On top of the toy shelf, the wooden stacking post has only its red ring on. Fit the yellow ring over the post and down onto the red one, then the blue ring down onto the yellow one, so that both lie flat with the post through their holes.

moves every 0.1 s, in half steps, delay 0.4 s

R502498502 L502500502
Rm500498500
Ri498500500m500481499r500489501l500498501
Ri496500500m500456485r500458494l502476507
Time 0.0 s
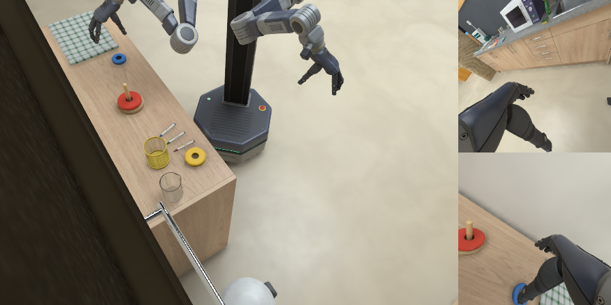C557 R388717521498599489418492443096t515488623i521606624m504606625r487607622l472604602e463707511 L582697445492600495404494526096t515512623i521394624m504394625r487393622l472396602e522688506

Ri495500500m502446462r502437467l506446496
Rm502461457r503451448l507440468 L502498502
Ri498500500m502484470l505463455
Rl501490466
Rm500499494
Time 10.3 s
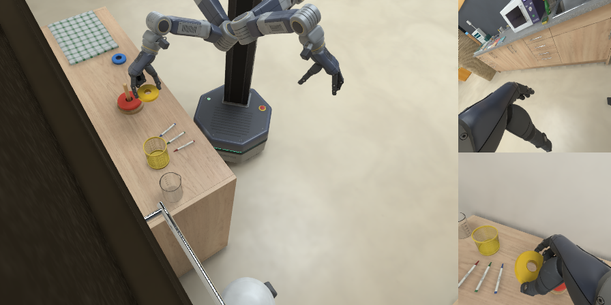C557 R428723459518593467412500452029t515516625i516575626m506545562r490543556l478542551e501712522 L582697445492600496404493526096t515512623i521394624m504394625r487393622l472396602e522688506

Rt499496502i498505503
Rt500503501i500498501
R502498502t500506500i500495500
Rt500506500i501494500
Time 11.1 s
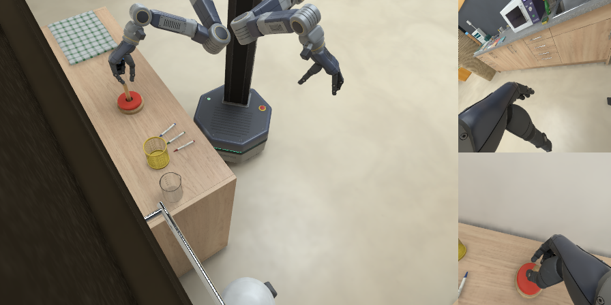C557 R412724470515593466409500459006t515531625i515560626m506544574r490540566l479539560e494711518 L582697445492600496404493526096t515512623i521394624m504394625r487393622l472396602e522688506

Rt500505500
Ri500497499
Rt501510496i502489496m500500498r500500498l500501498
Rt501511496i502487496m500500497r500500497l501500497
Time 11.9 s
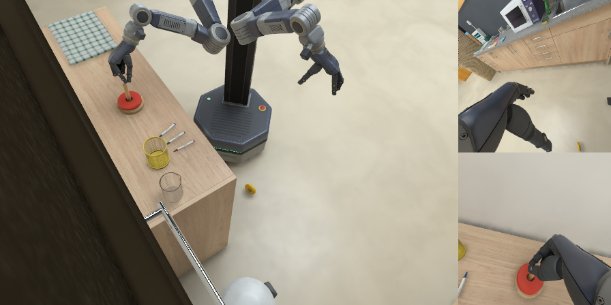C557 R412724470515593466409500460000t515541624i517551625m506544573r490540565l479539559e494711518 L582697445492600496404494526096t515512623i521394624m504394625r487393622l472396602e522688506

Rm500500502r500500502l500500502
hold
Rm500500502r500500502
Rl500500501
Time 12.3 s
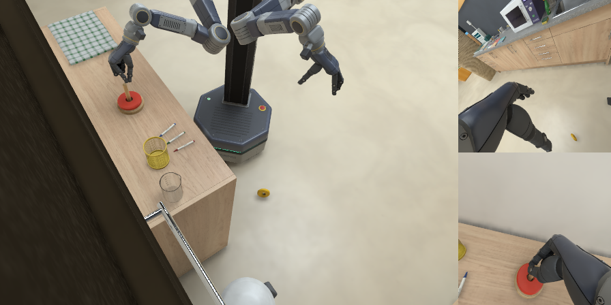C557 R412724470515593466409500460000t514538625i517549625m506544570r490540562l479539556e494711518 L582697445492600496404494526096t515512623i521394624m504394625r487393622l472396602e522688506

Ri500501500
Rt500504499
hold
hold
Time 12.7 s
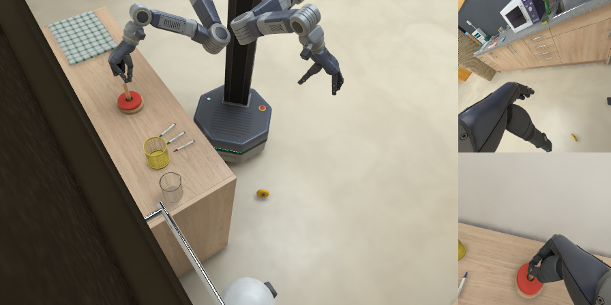C557 R412724470515593466409500460000t514538625i517549625m506544572r490540564l479539558e494711518 L582697445492600496404494526096t515512623i521394624m504394625r487393622l472396602e522688506

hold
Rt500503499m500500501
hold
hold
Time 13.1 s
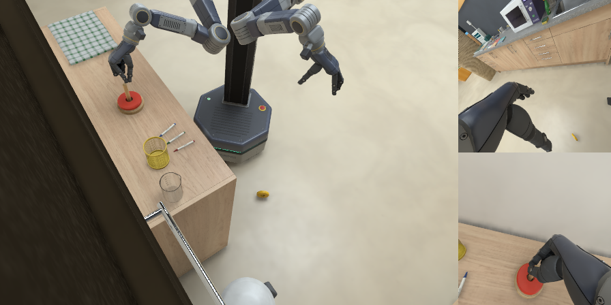C557 R412724470515593466409500460000t514538625i517549625m506543572r490541564l479539558e494711518 L582697445492600496404494526096t515512623i521394624m504394625r487393622l472396602e522688506

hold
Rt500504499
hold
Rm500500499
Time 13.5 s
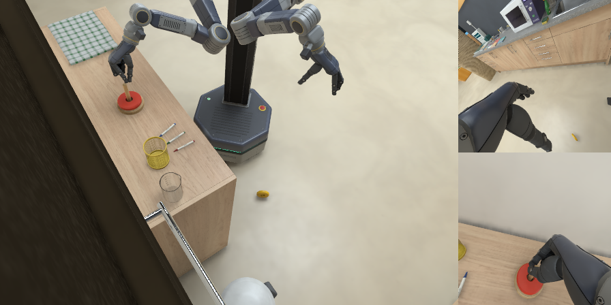C557 R412724470515593466409500460000t514538625i517549625m506543573r490541564l479539558e494711518 L582697445492600496404494526096t515512623i521394624m504394625r487393622l472396602e522688506

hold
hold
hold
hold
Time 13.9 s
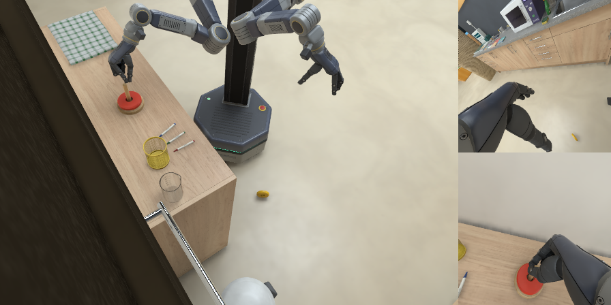C557 R412724470515593466409500460000t514538625i517549625m506543572r490541564l479539558e494711518 L582697445492600496404494526096t515512623i521394624m504394625r487393622l472396602e522688506

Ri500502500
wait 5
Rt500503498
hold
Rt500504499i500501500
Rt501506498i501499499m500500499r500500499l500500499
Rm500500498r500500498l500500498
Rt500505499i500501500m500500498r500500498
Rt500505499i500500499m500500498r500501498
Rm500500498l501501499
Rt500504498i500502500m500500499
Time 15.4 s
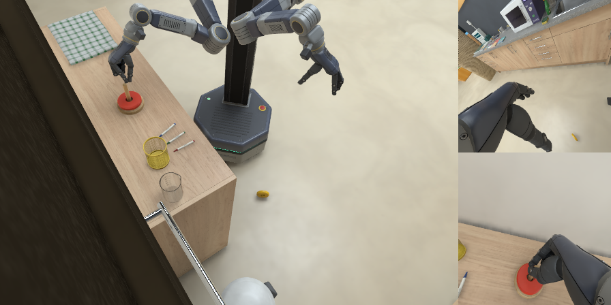C557 R412724470515593466409500460000t515538624i518549625m506543571r490540563l478539557e494711518 L582697445492600496404494526096t515512623i521394624m504394625r487393622l472396602e522688506

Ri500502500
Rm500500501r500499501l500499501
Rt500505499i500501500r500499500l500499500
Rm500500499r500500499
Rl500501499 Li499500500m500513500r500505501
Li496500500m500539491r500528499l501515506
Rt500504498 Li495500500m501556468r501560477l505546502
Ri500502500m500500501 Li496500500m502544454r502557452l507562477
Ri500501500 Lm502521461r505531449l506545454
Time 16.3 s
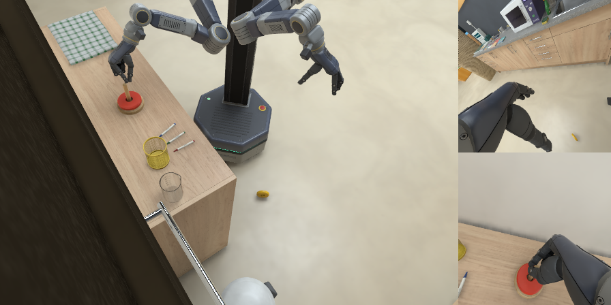C557 R412724470515593466409500460000t514538624i518549625m506543569r490541561l479539556e494711518 L582697445492600496404494526096t515512623i521394624m504394625r487393622l472396602e522688506

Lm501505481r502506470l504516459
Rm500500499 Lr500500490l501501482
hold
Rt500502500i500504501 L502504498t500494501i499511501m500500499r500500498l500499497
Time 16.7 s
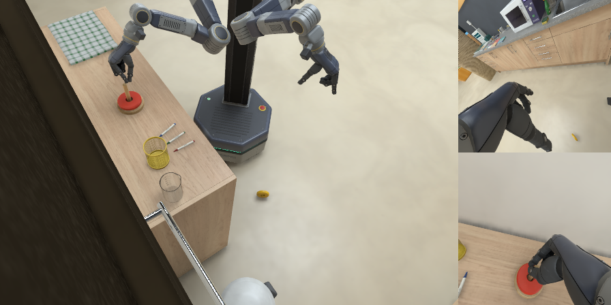C557 R412724470515593466409500460000t514538624i518549625m506543568r490541561l479540555e494711518 L582697445492600496404494526074t515512623i516395624m505452594r489454597l475445602e522688506

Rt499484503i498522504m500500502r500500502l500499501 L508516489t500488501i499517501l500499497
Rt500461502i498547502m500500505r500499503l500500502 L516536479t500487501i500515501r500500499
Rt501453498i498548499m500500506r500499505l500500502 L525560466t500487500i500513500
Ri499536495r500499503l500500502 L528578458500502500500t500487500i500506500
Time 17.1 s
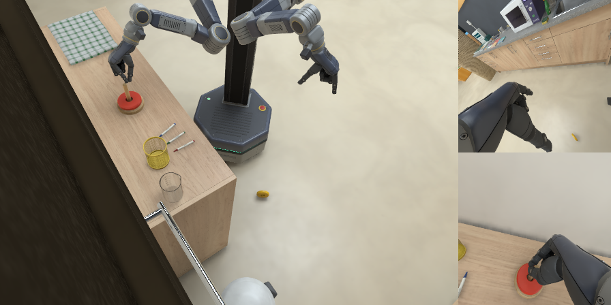C557 R412724470515593466409500460000t514538624i518549625m506543568r490541561l479540555e494711518 L582697445492600496404494526071t515512623i516395624m506457575r490460567l479462563e522688506

Ri500516496 L523588462500510498500t500488500i500505500e519542495
Rt500496499i500506498l500500501 L518594467501516494500t500495500i500504500e511546504
L511598476501522492500t500496500
Ri499499500l501499501 L505600483503524492500t500495500i500507500m500500499l500500499
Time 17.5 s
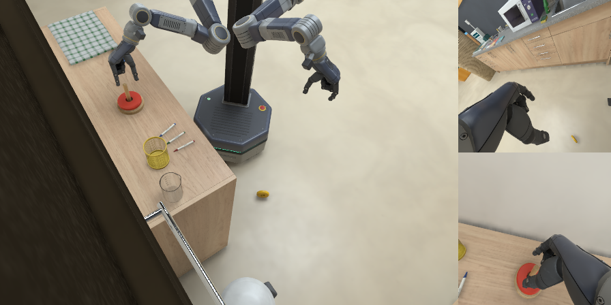C557 R412724470515593466409500460048t514503626i516589628m506543573r490540564l478540557e494711518 L585705440492600496404493526047t515498624i515414625m506457574r490460566l478461560e525692504

L500602488503526492500t500501500i500501500m500499500
Rt500501500 L497602493503528492500t500501500i500499500m500500501l501500500e503558529
L492604501503530492500t500501500m500500501e500558535
R506498503 L488602508504530491500e501560541
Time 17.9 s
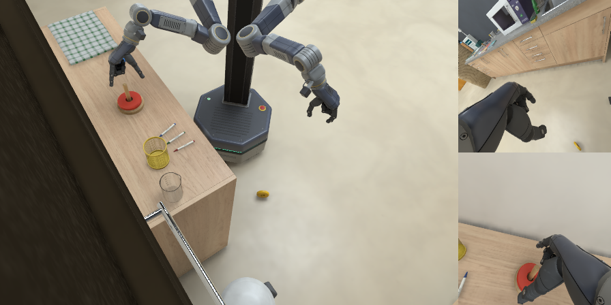C557 R412724470515593466409500460071t515488623i516605624m506543575r490540566l478540558e494711518 L589728432496600499408496538033t515487624i515421625m506457574r490460566l478461560e528706506

R522498502 L485602514504530491500e504562545
R544496502500496500500 L485600516504532491500e507560548
R571496501498488498500 L482600521504534491500e509558552
R591496503499482496500 L479598525504534491500e510556555
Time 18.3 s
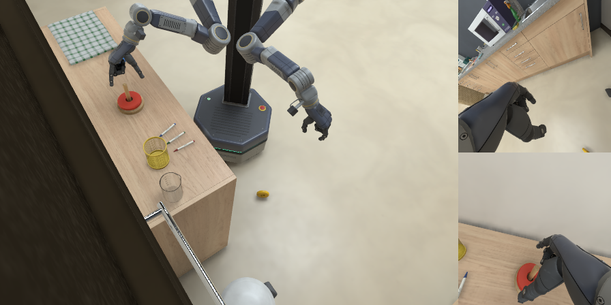C557 R412724470515593466409500460069t515490623i515604624m506543575r490540566l479539559e494711518 L588751431502600503418500557032t515486624i515421625m506456575r490460566l479461560e529719513

R599498502499476496500 L476598528504534491500e516554558
R599498502499470496500 L474598530504534491500e520552559
R599500502499466494500 L473596534504534491500e524548559
R597500502498464491500 L473594538506534491500e526544560
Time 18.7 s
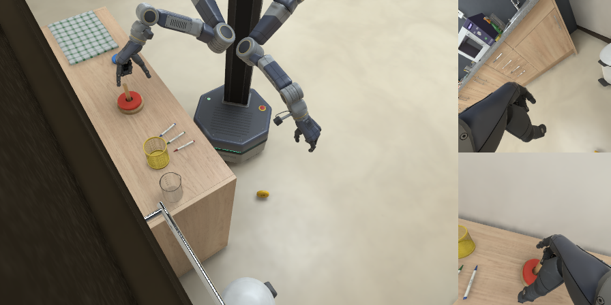C557 R421723470517592466410501456069t515489623i515604624m506543575r490540566l479539559e500712521 L585771433509599505432503573032t515486624i515421625m506456575r490460566l479461560e530728521

R593502501498464491500 L472592540504532491500
R589504502499464494500 L472592542504532491500
R587504502499464494500 L471592546506530491500
R587502502497464493500e524498525 L471590547505530493500
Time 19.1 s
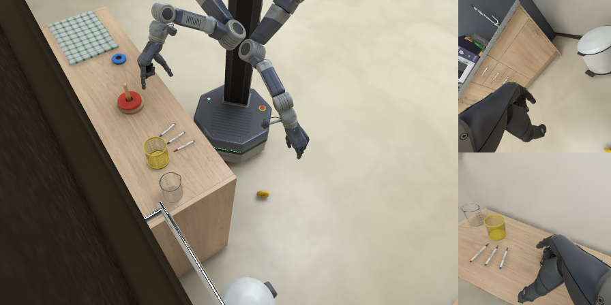C557 R446723470529591470424503435069t515489623i515604624m506543575r490540566l479539559e512714531 L580795441519598504456504590032t515486624i515421625m506456575r490460566l479461560e535742538

R585504502497466493500 L470588551503528492500
R587506500498466491500 L471586556503526492500
R587508500499464492500 L471584558503524492500e532514538
R591508501499464494500 L473578558503522494500e527510531
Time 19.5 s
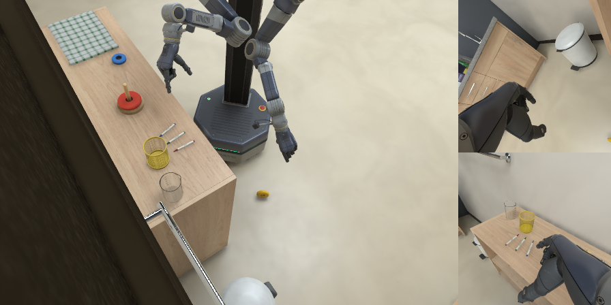C557 R466724471540589479444506417069t515489623i515604624m506543575r490540566l479539559e518715537 L574815450527596503479503598032t515486624i515421625m506456575r490460566l479461560e544750550

R594510499497466493500 L478568555503516496500
R598512498497466493500e519500530 L485554548502510498500
R600512496497468493500e519498528 L489538537
R596512496497472493500e516500525 L494522523500502500500
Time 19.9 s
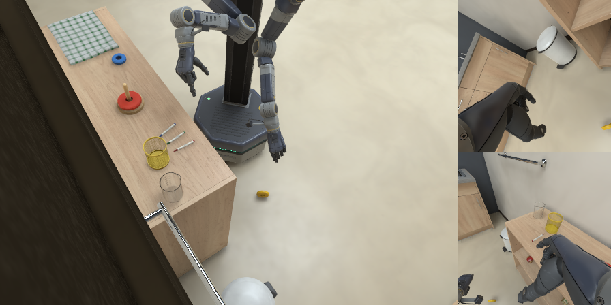C557 R486726471549587490468507405069t515489623i515604624m506543575r490540566l479539559e522716543 L568834461533594500498501600032t515486624i515421625m506456575r490460566l479461560e551753560

R584514495499478496500e510502522 L498508512
R566512494498484498500e507502518
R545508496e505502515
R527506499e504502511
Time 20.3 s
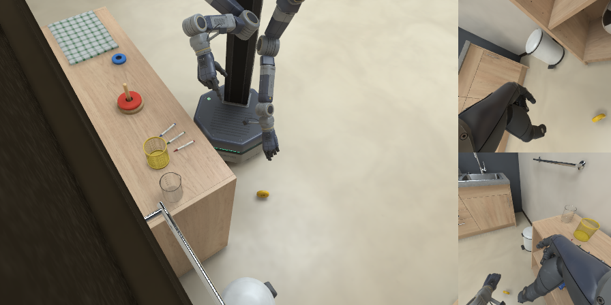C557 R505728470554584500490506401069t515489623i515604624m506543575r490540566l479539559e525716548 L565844470534594498505500600032t515486624i515421625m506456575r490460566l479461560e555754563

hold
hold
R498498502
hold
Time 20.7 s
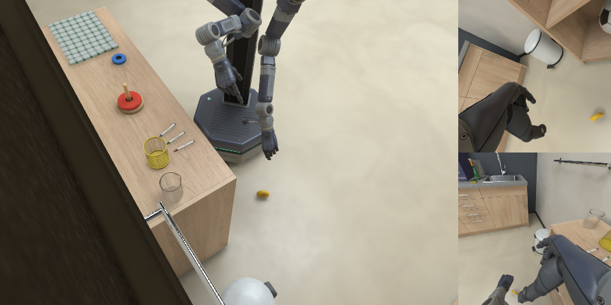C557 R521731469555583506503505400069t515489623i515604624m506543575r490540566l479539559e527717553 L565845471534594498505500600032t515486624i515421625m506456575r490460566l479461560e555754563

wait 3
L499496504
hold
L500498502
hold
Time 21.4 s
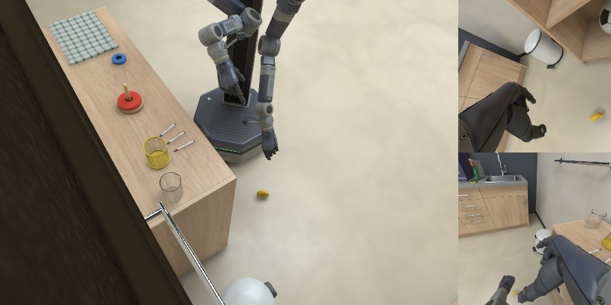C557 R522731469555583506502505400069t515489623i515604624m506543575r490540566l479539559e527717553 L565845471534594498505500600032t515486624i515421625m506456575r490460566l479461560e555754563

hold
hold
hold
R500502502 L500502502
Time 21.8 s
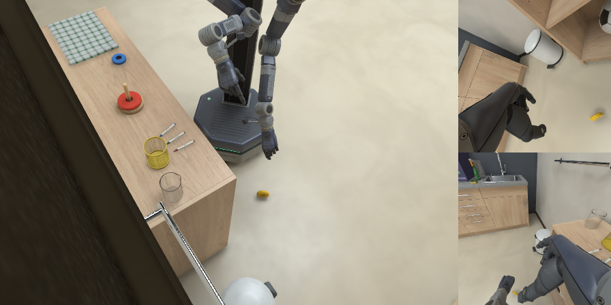C557 R522731469555583506502505400069t515489623i515604624m506543575r490540566l479539559e527717553 L565845471534594498505500600032t515486624i515421625m506456575r490460566l479461560e556754564

R500508502e500508498 L500508502e496508497
R499516504e500516498 L498514502e498518500
R499520504e500522498 L500520502e498524500
R500526502e499528496 L500526500e498530500
R498532502e499534496 L498534500e498536498
R498540502e498540498 L498540502e498540498
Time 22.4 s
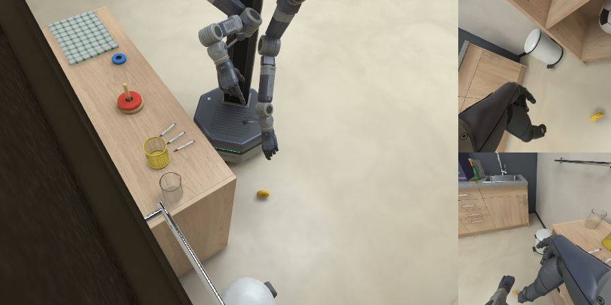C557 R522732469555583506502505400069t515489623i515604624m506543575r490540566l479539559e527717554 L565846471534594498505500600032t515486624i515421625m506456575r490460566l479461560e555755563

R500544502e498544500 L500544502e495540495
R500550502e498546502 L500548502e491540492
R500546502e498544500 L500546502e495540493
R500542502e498542500 L500542502e497540495
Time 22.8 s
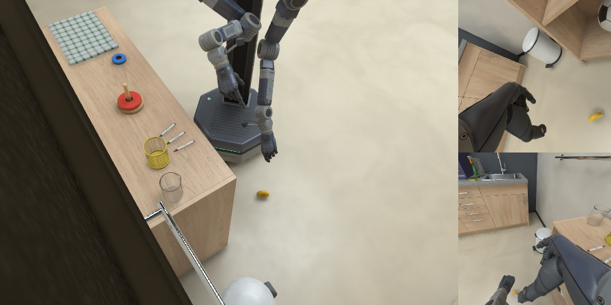C557 R522738469555583506502505400069t515489623i515604624m506543575r490540566l479539559e527724553 L565852471534594498505500600032t515486624i515421625m506456575r490460566l479461560e555761563

R500540502e500540498 L502540502e498540498
R499540504e500540498 L500538502e498540500
R500538502e500540498 L500538500e500540500
R498540502e498540498 L500540500e498540498
